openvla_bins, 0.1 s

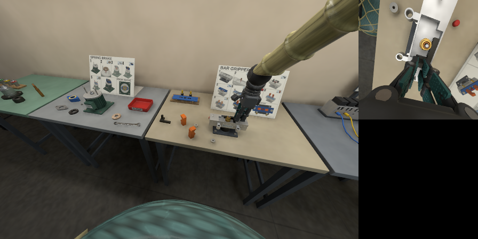R 328 -13 643, 0 74 68, 21 -66 72, 11. Base. Camera 532, 0 -74 -67

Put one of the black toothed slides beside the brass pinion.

128 129 128 128 128 128 60 128 128 128
